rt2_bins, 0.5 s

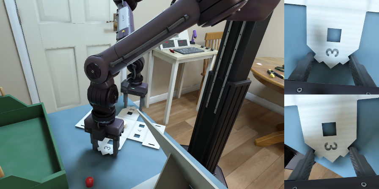R 344 -102 16, 1 0 -100, 75 -67 1, 63. L 530 105 16, 0 0 -100, -74 67 0, 63. Base. Camera 628 521 462, -40 -78 -48, -90 43 7

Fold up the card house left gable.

0 133 135 155 133 125 128 116 122 122 155 123 131 128 117 128 128 128
